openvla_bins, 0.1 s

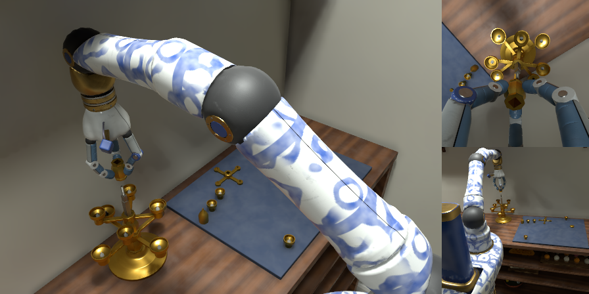R -208 41 821, 6 80 59, -96 -11 25, 23, tips 0 -19 147, 16 10 147, -18 11 146. Base. Camera 802, -3 -80 -60

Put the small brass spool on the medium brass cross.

128 128 128 128 128 128 15 128 128 128 128 128 128 128 128 128 128 128 128
